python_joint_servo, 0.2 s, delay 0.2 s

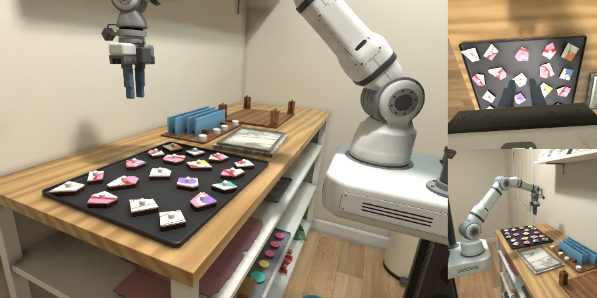R joints -25 40 67 0 73 24, 652 274 1095, -1 0 -100, 2 -100 0, 26. Torso joints 538. Base. Camera 107 847 1200, 42 -85 -31, -89 -45 4
arm.servo_j([-0.432, 0.702, 1.161, 0.004, 1.282, 0.415])
arm.gripper.move(0.026)
torso.move(0.538)
base.move(0.000, 0.000, 0.000)

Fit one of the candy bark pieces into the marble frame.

arm.servo_j([-0.426, 0.645, 1.330, 0.004, 1.171, 0.447])
